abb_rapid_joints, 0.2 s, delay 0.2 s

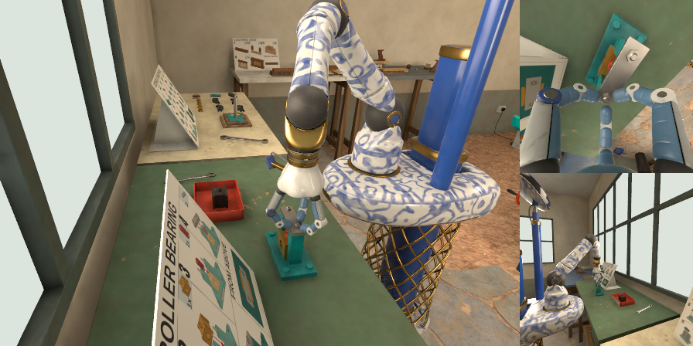R joints 0 39 54 100 -35 60 -110, 418 299 107, -1 1 -100, -100 6 1, 22, tips 0 -19 132, 16 10 133, -17 9 133. Torso joints 532. Base. Camera 624 802 508, -21 -86 -46, -97 22 2
MoveAbsJ [-0.5,38.6,54.3,99.8,-34.8,60.3,-109.6], vmax, fine, tool0;
g_MoveTo 21.6;
Set_thumb [0.0,-18.5,132.2];
Set_index [16.2,9.7,132.9];
Set_middle [-16.6,9.1,132.8];
Set_torso [532.4];
Set_base [0.0,0.0,0.0];

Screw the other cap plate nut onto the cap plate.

MoveAbsJ [0.4,39.7,55.9,99.5,-36.0,61.2,-114.4], vmax, fine, tool0;
g_MoveTo 20.9;
Set_thumb [0.0,-18.3,132.1];
Set_index [16.1,9.6,132.9];
Set_middle [-16.1,8.9,132.7];
Set_base [0.1,0.1,0.0];
